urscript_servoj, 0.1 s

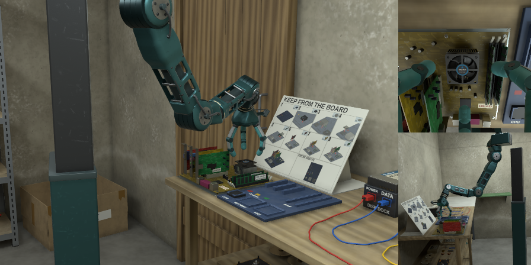R joints -33 25 84 27 -76 138, 472 314 100, 4 3 -100, -25 -97 -4, 84, tips 0 -52 153, 43 25 153, -43 25 153. Torso joints 803. Base. Camera -142 -1293 522, 26 94 -21, 96 -27 0
servoj([-0.5783, 0.4382, 1.4738, 0.4656, -1.3321, 2.4121])
rq_move(110)
set_thumb([0.000, -0.052, 0.153])
set_index([0.043, 0.025, 0.153])
set_middle([-0.043, 0.025, 0.153])
set_torso([0.803])
set_base([0.000, 0.000, 0.0000])

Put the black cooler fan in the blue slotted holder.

servoj([-0.5854, 0.4816, 1.3161, 0.4694, -1.2727, 2.3873])
rq_move(135)
set_thumb([0.000, -0.049, 0.153])
set_index([0.037, 0.021, 0.152])
set_middle([-0.037, 0.021, 0.152])
set_base([0.000, 0.000, 0.0005])
